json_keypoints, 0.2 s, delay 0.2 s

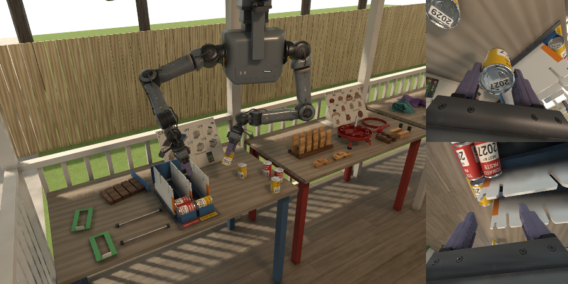R 366 -412 1040, 2 25 -97, -93 -36 -11, 74. L 150 -159 1000, 19 -37 -91, 83 -44 36, 53. Base. Camera 1746 -395 1872, -89 8 -44, 11 99 -4
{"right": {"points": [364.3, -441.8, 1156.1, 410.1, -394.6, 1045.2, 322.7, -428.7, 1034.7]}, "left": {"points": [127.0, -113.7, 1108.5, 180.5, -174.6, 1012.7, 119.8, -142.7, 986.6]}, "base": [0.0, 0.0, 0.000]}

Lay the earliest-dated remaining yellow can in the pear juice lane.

{"right": {"points": [314.0, -395.5, 1190.9, 363.2, -306.9, 1111.1, 274.9, -330.2, 1086.9]}, "left": {"points": [209.5, -125.5, 1159.3, 269.1, -203.6, 1083.6, 221.0, -182.7, 1049.9]}, "base": [0.0, -0.1, 0.000]}
